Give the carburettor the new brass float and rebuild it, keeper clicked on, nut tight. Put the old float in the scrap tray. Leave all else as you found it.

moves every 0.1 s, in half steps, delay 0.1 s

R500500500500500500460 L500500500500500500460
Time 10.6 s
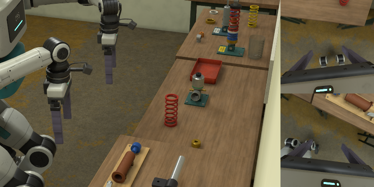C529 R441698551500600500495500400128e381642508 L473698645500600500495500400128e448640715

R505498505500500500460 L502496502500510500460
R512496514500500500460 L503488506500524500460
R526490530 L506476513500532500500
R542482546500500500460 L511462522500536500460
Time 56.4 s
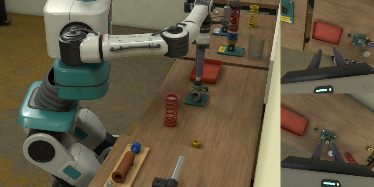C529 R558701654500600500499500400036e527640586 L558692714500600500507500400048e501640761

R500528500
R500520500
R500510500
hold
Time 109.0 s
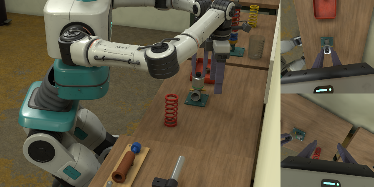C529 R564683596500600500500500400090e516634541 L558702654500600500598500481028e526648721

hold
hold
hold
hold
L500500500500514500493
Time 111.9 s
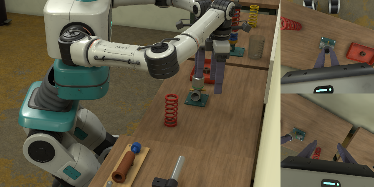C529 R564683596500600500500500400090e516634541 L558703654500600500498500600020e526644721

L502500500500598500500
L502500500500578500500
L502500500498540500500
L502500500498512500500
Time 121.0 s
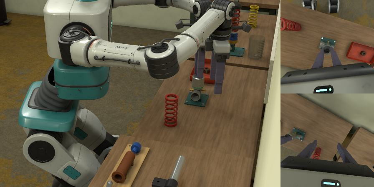C529 R564683596500600500500500400090e516634541 L558703654500600500479500598028e526645722

L500500500500392500500
L500500500500392500500e500498500
L500500500502390500500
L500500500500390500500
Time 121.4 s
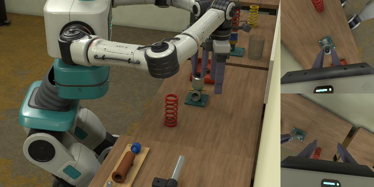C529 R564683596500600500500500400090e516634541 L558703654500600500414500551028e526645722

L500500500500390500500
L500500500500390502500e500500500
L500500500500390500500
L500500500500390500500
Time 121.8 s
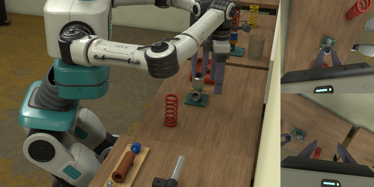C529 R564684596500600500500500400090e516634541 L558703654500600500405500470028e526645721

L500500500500390500500e500500500
L500500500500392502500
L500500500500392500500
L500500500500390500500
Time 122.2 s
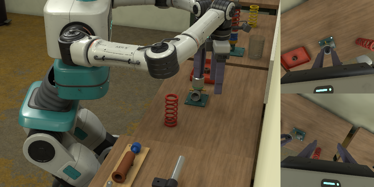C529 R564683596500600500500500400090e516634541 L558703654500600500458500409028e526646721

L500500500500390500500e500500500
L500500500500390500500
L500500500500390500500
L500500500500390500500
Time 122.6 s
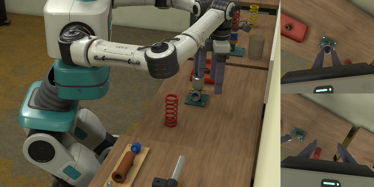C529 R564683596500600500500500400090e516634541 L558703654500600500539500408028e526646721

L500500500500392500500e500502500
L500500500498398500500
L500500500500408500500
L500500500500440500500
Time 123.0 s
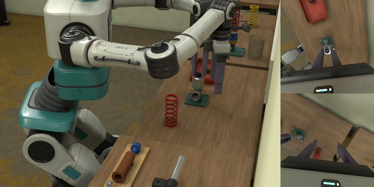C529 R564683596500600500500500400090e516634541 L558703654500600500593500463028e526647721

L500500500500476500500
hold
L500500500500500500472
hold
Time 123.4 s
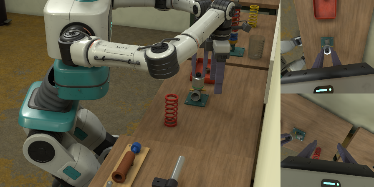C529 R564683596500600500500500400090e516634541 L558703654500600500598500482028e526648721

hold
hold
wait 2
L500500500500538500500e500492502
L500500500500578500500
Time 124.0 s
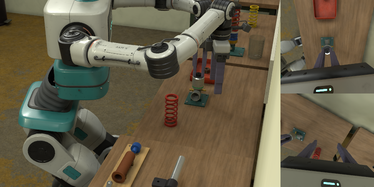C529 R564683596500600500500500400090e516634541 L558703654500600500598500481020e526648721

L500500500500598500500
L500500500500606500500
L500500500500610500500e500494502
L500500500500610500500
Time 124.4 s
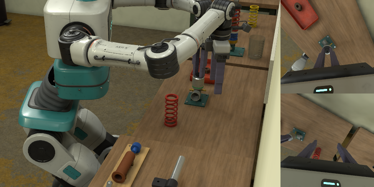C529 R564683596500600500500500400090e516634541 L558703654500600500564500423020e526647721

L500500500500610500500
L500500500500612500500
L498500500500612500500e500492502
L500500500500612500500
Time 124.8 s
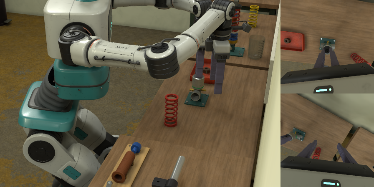C529 R564683596500600500500500400090e516634541 L558703654500600500498500400019e526646721

L500500500500612500500
L500500502500608500500
L500500502500582500500
L500500500500552500500
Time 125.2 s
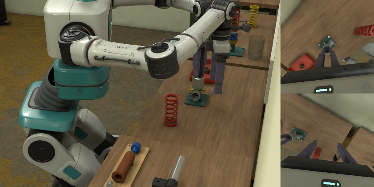C529 R564683596500600500500500400090e516634541 L558703654500600500425500434020e526646721

L502500500500540500500
L500500500500538500500
L500500500500538500500e500490502
L500500500500544500500
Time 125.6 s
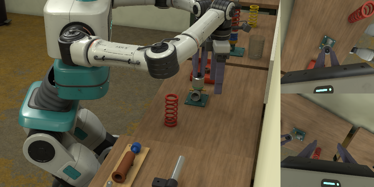C529 R564683596500600500500500400090e516634541 L558703654500600500404500472020e526646721

L500500500500570500500
L500500500500592500500
L500500500500578500500
L500500500500552500500
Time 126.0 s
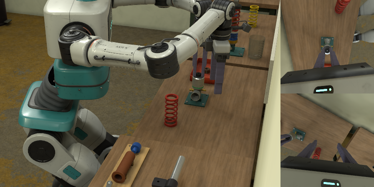C529 R564683596500600500500500400090e516634541 L558703654500600500402500521020e526645721

L500500500500540500500
L500500500500540500500
L500500500500538500500
L500500500500544500500
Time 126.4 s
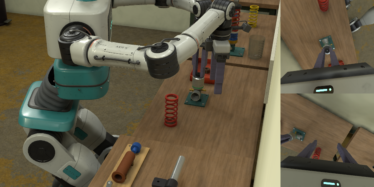C529 R564683596500600500500500400090e516634541 L558703654500600500415500553020e526645721

L500500500500570500500e500492502
L500500500500592500500
L500500500500578500500
L500500500500552500500
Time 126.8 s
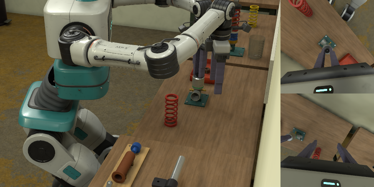C529 R564683596500600500500500400090e516634541 L558703654500600500450500587020e526644721

L500500500500540500500
L500500500500538500500
L500500500500538500500
L500500500500540500500
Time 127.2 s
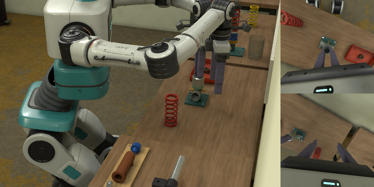C529 R564683596500600500500500400090e516634541 L558703654500600500482500598020e526644722

L500500500500540500500
L500500500500538500500
L500500500500536500500
L500500500500536500500
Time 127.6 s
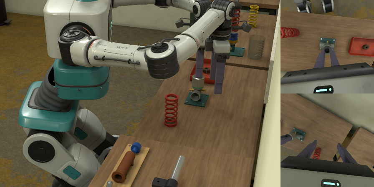C529 R564683596500600500500500400090e516634541 L558703654500600500510500599020e526645722

L500500500500538500500e500490502
L500500502500542500500
L500502502500560500500
L500502502502574500500
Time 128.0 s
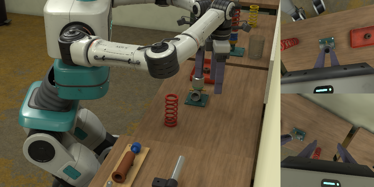C529 R564683596500600500500500400090e516634541 L558703654500600500538500593020e526643722

L500502502502552500500
L500500502500520500500
hold
L500500502500502500500
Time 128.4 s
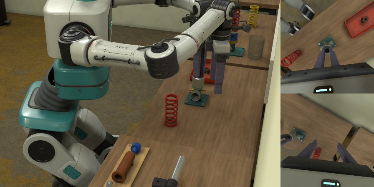C529 R564683596500600500500500400090e515634541 L558703654500600500567500574020e526644722

hold
L500500502500504500500
L500500502500514500500
L500500502502524500500
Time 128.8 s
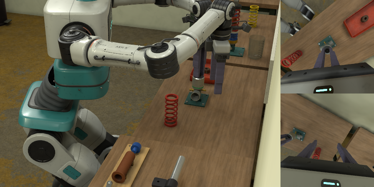C529 R564683596500600500500500400090e516634541 L558703654500600500570500572020e526644722

L500500500502530500500
L502500500500530500500
L502500500500518500500
L500500500500506500500
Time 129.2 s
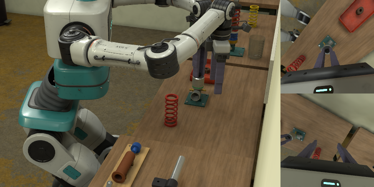C529 R564683596500600500500500400090e516634541 L558703654500600500582500557019e526644722

hold
hold
L500500500500502500515
hold
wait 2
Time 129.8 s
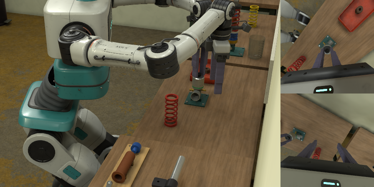C529 R564683596500600500500500400090e516634541 L558703654500600500583500556034e526644721

L500500500
hold
L500496500
L500484500
L500464500
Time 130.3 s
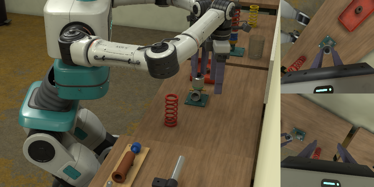C529 R564683596500600500500500400090e516634541 L558702654500600500583500555034e526644721

L500444500
L495426507500500500540
L485418520500500500540e492452517
L480422532500500500540e486446528
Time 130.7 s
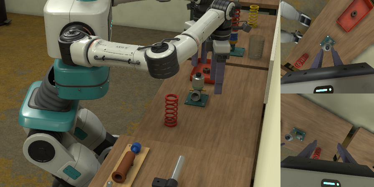C529 R564683596500600500500500400090e516634541 L557689655500600500583500555034e526639721

L474438541500500500540e480450540
L475456537500500500540e483466534
L480474528500500500540e489486525
L488488515502500502540e494494511
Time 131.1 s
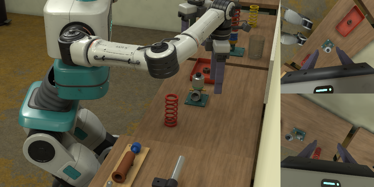C529 R564683596500600500500500400090e516634541 L552676663501600500583500555087e522628729

L495498507502500502530
hold
L500502500500500500500
hold
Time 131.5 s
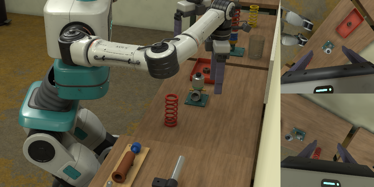C529 R564683596500600500500500400090e516634541 L551675665500600500583500555128e521628731

hold
hold
hold
hold
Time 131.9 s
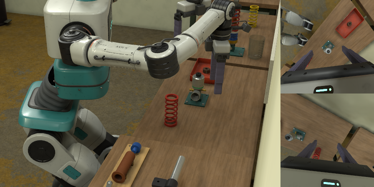C529 R564683596500600500500500400090e516634541 L551676665500600500583500555128e521628731

hold
hold
hold
hold
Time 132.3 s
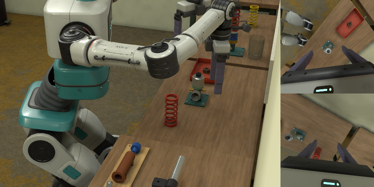C529 R564683596500600500500500400090e516634541 L551676665500600500583500555128e521628731

done
